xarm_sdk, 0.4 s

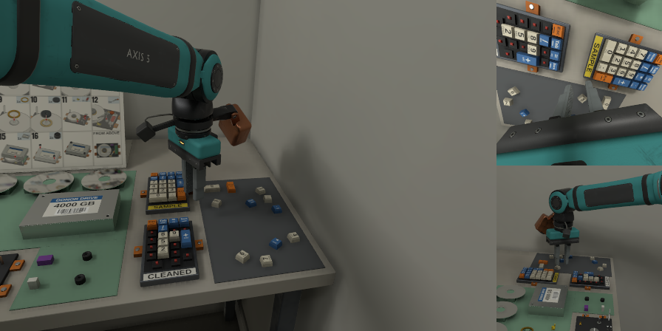R 629 195 54, 0 0 -100, 22 98 0, 25. Camera 255 -191 379, 74 51 -45, 60 -80 7
arm.set_servo_cartesian([628.5, 195.0, 54.2, -179.9, -0.2, 167.6])
arm.set_gripper_position(189)

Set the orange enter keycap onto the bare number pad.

arm.set_servo_cartesian([735.5, 198.5, 45.7, -180.1, 0.3, 215.2])
